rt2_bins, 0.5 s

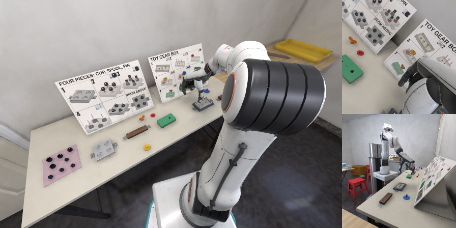R 565 -131 111, -4 -2 -100, 84 54 -4, 63, tips 21 3 177, 21 113 177, 9 62 105, -14 57 94, -30 56 85. Base. Head -15 49. Camera 17 136 622, 64 -17 -75, -25 -97 0

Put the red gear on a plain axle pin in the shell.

0 130 180 124 108 142 59 190 128 140 123 130 120 118 128 128 128 128 128 128 128 128 128 128 128 128 128 128
